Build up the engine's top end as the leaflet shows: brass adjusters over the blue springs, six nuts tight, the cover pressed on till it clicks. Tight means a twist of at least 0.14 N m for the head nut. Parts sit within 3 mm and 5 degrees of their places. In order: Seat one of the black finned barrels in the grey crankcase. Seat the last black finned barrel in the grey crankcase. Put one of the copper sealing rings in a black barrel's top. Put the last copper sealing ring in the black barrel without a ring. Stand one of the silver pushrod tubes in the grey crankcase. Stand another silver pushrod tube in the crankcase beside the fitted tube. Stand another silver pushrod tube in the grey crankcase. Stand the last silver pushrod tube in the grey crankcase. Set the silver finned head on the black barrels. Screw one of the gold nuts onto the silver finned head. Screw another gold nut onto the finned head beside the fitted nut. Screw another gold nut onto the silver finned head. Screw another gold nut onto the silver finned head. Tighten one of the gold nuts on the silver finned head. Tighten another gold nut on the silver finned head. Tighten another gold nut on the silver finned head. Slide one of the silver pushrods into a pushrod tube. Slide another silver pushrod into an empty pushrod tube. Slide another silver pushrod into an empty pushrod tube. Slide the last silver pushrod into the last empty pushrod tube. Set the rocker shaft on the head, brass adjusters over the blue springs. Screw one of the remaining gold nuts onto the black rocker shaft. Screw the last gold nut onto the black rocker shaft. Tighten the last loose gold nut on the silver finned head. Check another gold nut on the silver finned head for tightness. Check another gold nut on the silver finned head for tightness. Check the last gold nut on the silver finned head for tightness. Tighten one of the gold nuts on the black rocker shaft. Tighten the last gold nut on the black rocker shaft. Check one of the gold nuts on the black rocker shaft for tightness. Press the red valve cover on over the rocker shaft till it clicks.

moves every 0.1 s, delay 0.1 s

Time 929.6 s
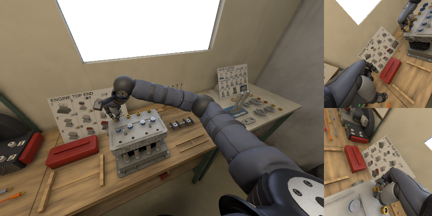C539 R445592344500600500413500549003t513534624i516559625m507545563r490543556l478542551e543567337 L375567288500600499497499400042t515493625i515413626m506457574r490460566l478461560e368551192 E477539

R500499501500514500500
R500499500500517500500
R500499501500517500500
R500499501500517500500
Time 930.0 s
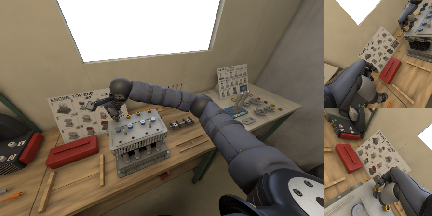C539 R445592344500600500424500565002t512534624i516559625m507545563r490543556l478542551e542567337 L375567289500600499497499400042t515493625i515413626m506457574r490460566l478461560e368551192 E477539

R501499501500516500500t512542476
R501499501500510499500
hold
R501499501500501500500
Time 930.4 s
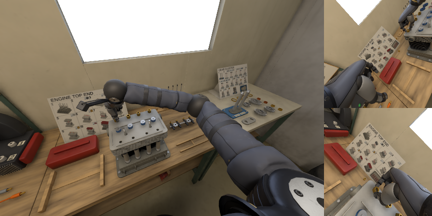C539 R445592344500600499437501577002t511534624i516559625m507545563r490543556l478542551e538566336 L375567289500600499497499400042t515493625i515413626m506457574r490460566l478461560e368551192 E477539

hold
hold
hold
Rt514542476i508462477
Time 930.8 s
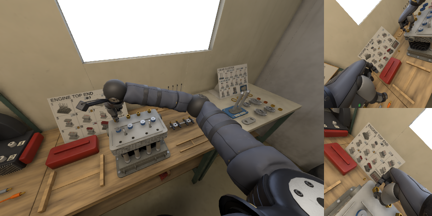C539 R445592344500600499437500578002t511534624i516559625m507545563r490543556l478542551e538566336 L375567289500600499497499400042t515493625i515413626m506457574r490460566l478461560e368551192 E477539

R501499501500502500500
R501499501500507500500
R501500500500511499500
R501500500500513499500
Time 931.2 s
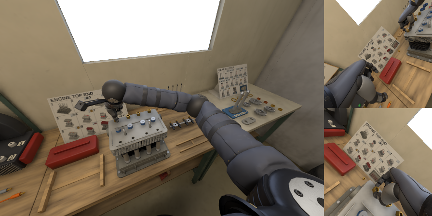C539 R445592344500600499442500581003t512534624i517559625m507545563r490543556l478542551e537566336 L375567289500600499497499400042t515493625i515413626m506457574r490460566l478461560e368551192 E477539

R501499501500514500500
R501499501500514500500t515542476
R501499501500512499500
R501499501500507499500t518542475
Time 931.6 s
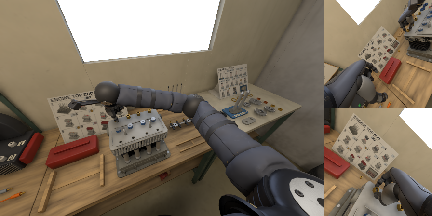C539 R445592344500600499459501591002t509535623i517559625m507545563r490543556l478542551e533566335 L375567289500600499497499400042t515493625i515413626m506457574r490460566l478461560e368551192 E477539

hold
R502499501500501500500
hold
R502499501500502500500t519542475i507463478
R502499500500506500500e497494500
